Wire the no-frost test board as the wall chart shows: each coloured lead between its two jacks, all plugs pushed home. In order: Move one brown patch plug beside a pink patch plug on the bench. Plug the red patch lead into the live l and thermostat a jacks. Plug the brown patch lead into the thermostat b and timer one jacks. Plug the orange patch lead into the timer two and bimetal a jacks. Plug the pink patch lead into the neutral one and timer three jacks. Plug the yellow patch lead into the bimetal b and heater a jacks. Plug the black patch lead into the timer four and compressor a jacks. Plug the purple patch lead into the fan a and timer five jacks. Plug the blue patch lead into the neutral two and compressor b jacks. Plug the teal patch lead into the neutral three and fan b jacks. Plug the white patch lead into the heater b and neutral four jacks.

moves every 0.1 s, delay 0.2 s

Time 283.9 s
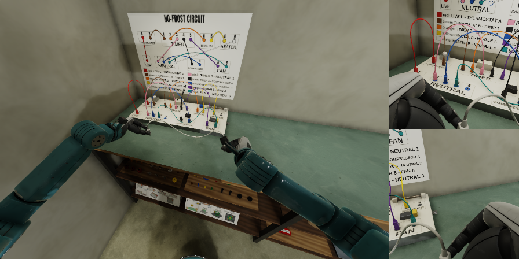C541 R531596337455571555577500564001t515536625i516559626m507545564e594593266 L447596359564571529541500409001t515464624i516441626m507455564e390588264

B539506500
B548507500
B551508500
B547507500
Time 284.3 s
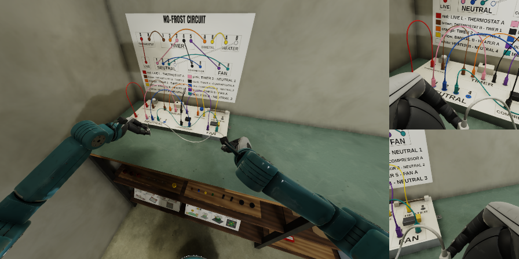C541 R531596336455571555577500564001t515536625i516559626m507545564e594593263 L447596359564571529542500409001t515464624i516441626m507455564e390588261

B538506500
B523504500
hold
hold
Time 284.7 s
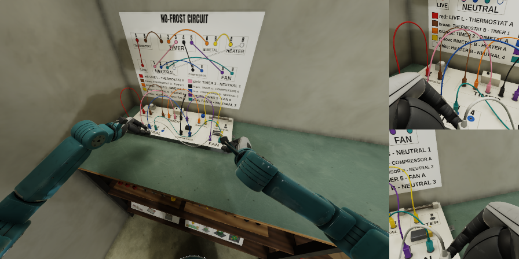C541 R531596336455571554577500564001t515536625i516559626m507545564e594593264 L447596359564571529541500409001t515464624i516441626m507455564e390588262

hold
hold
hold
hold
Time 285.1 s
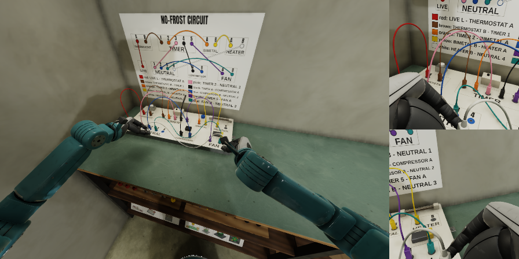C541 R531596337455571555577500564001t515536625i516559626m507545564e594593267 L447596359564571529541500409001t515464624i516441626m507455564e390588264

hold
hold
R503500511 L502500504500493499500
R506499520501500501500 L503500508501485499500
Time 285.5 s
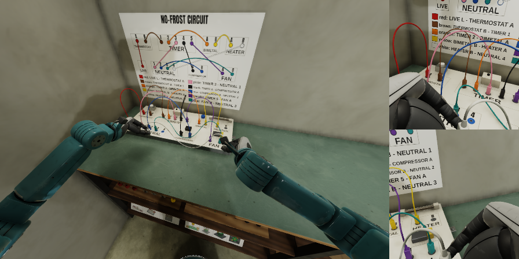C541 R531596336455571555577500564001t515536625i516559626m507545564e594593266 L447596359564571529541500409001t515464624i516441626m507455564e390588264

R507499525 L505500510502481499500t501492498i501508498
R508499526501500502500 L505501511502481499500
R507499526e502493508 L505502510501481499500t502490497i502510497
R507499526t501508497i501491497e501492509 L505504510500481499500t501492498i501509497m500500499
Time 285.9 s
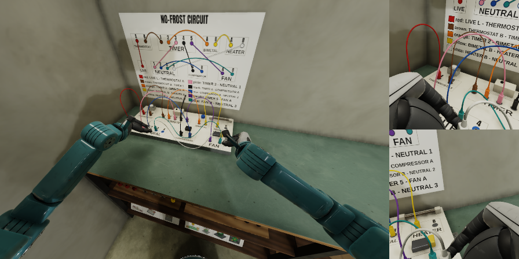C541 R533596344454570555577500564001t515536625i516559626m507545564e594592267 L448596363558569543559501419001t515464624i516441626m507455564e396593266

R508500526e499492508 L505506510500481500500t502491497i502510496
R508500526e498493508 L506508509500481500500t501492497i501509497
R507500526 L506508509500481500500t501492498i501507498
R507500526t501510497i501490497m500500499 L506508509500481500500m500500501
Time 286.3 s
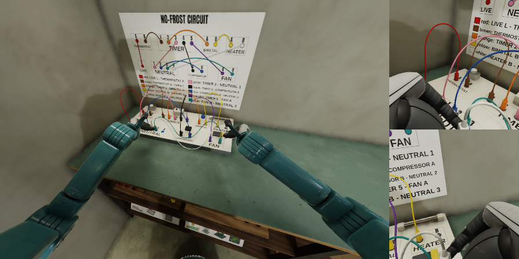C541 R537596355454569555577501564001t515536624i516558626m507545564e594589271 L449598368545568557578500438001t515464624i516442626m507455563e409599270

R508500526t501508498i501492498 L506507510500481500500
R508500525t501510497i501491497 L506508509500481500500
R507503525t502511497i502489496 L507508510500481500500t501493498e529497515
R506506525t502510497i502490496 L506508510500481501500e524492518
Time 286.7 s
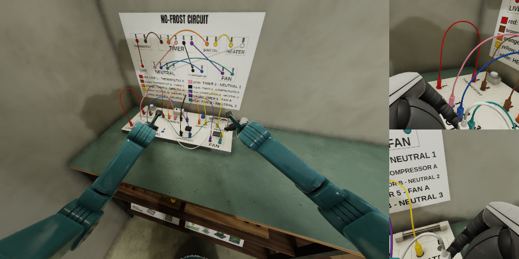C541 R539596365453569555577501564000t515536624i516559626m507545564e592586274 L451601371531568566591500458001t515464625i516441626m507455564e422601275

R507510524t502511497i502489497m500500499 L506508511500481501500e522488520
R507513523t502513496i502488496 L506508511500482500500e524488518
R507516523t502514495i502486495 L506508511500486500500
R507517524t501515495i502484494 L505509511500491500500
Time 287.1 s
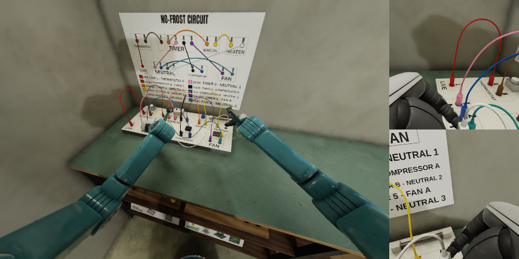C541 R542599377453569555577501564000t515537624i516558626m507545563e590584278 L453605376509568572599500487001t515463625i516441626m507455564e433599282

R506516524t502515495 L504509511
R506516522i503485494 L503508511500498500500
R505515519e491494509 L503507510
R505512517 L503506509
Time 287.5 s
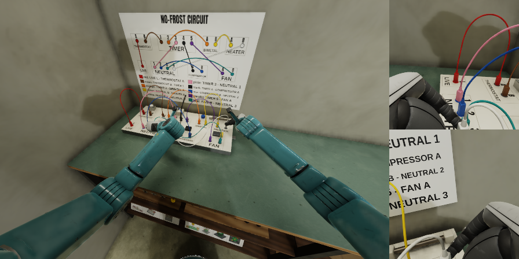C541 R545605385453569555577501564000t515537624i516558626m507545563e585583281 L454608380501568573600500499001t515463625i516441626m507455564e441595287

R503507510
Rt502513496i501487496 L500501502
Rt501508498i500492498
R500499500t501507498i500493498m500500501
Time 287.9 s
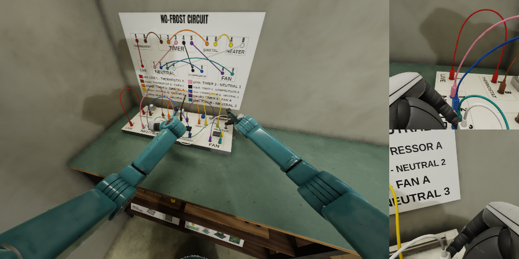C541 R547610392453569555577501564000t515537624i517558626m507545563e582581284 L455610384500568573600501500001t515463625i516441626m507455564e444593289

hold
hold
R500502500m500500501 L500503500
R501504501 L500505500
R501506501 L500507500
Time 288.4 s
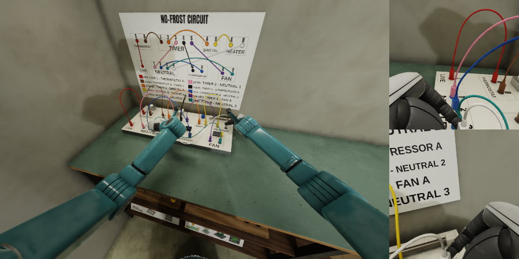C541 R547610392453569555577501564001t515536625i516559626m507545563e582581284 L455610384500568573600500500001t515463625i516441626m507455564e444593289

R500507500 L500507500
R500508500 L500507500
R500507500501500499500 L500507500500500501500
hold
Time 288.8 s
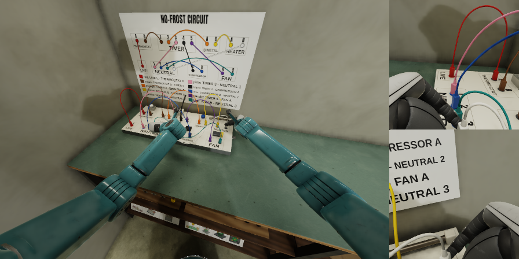C541 R547612392453569555577500564001t515536625i516559626m507545564e581581284 L455613384500568573600500500001t515463625i516441626m507455564e444594288

R500503499
Rt501509497i501491497 Lt500492497i502510497
Rt501510497i502489496 Lt500490496i502511496
Rt501512497i502488496m500500499 Lt500489496i502513496m500500499
